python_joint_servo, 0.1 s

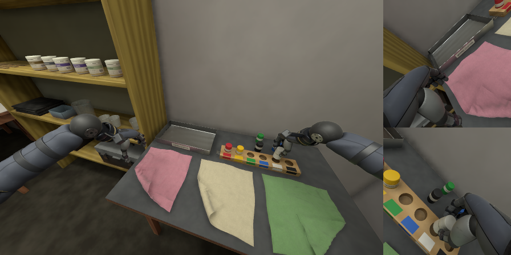R joints 71 67 -70 98 -115 61 -148, 592 -372 88, 0 0 -100, 100 2 0, 27, tips 15 27 124, 21 67 125, 4 70 126, -12 63 121, -28 65 110. L joints 49 66 -38 118 69 -73 21, 510 282 124, 1 0 -100, -93 38 -1, 79, tips 15 1 125, 21 -94 126, 4 -94 125, -12 -95 122, -28 -95 107. Torso joints 604. Base. Camera 136 6 532, 81 6 -58, 8 -100 0
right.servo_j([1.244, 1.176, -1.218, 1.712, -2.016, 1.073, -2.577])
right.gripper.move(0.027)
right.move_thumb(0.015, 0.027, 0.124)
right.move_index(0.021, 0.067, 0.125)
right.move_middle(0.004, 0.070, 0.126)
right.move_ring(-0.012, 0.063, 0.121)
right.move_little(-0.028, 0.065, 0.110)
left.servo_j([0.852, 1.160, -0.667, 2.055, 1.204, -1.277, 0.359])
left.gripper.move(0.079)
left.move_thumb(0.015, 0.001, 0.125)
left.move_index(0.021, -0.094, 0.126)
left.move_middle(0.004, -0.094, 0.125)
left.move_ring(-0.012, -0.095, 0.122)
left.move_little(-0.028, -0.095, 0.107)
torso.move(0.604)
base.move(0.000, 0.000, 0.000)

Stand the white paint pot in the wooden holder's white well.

right.servo_j([1.234, 1.182, -1.221, 1.715, -2.018, 1.061, -2.575])
right.gripper.move(0.012)
right.move_thumb(0.015, 0.037, 0.122)
right.move_index(0.021, 0.061, 0.124)
right.move_middle(0.004, 0.064, 0.124)
right.move_little(-0.028, 0.066, 0.110)
left.servo_j([0.852, 1.162, -0.666, 2.058, 1.204, -1.276, 0.360])
left.move_thumb(0.015, 0.000, 0.124)
left.move_little(-0.028, -0.096, 0.107)
